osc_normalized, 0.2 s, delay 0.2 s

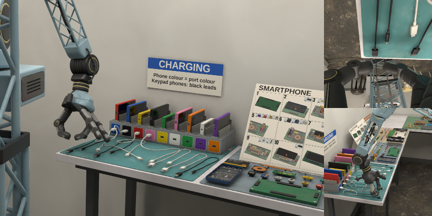R 589 -61 49, -40 4 -92, -27 -96 8, 19, tips 0 -22 158, 30 125 156, 0 20 160, -30 125 157. Camera -938 -542 495, 97 10 -20, 12 -99 5

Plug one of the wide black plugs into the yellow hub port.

[-0.002, 0.012, -0.058, 0.000, 0.001, -0.015, 0.76, 0.000, 0.000, 0.000, 0.000, 0.000, 0.000, 0.000, 0.000, 0.000, 0.000, 0.000, 0.000]
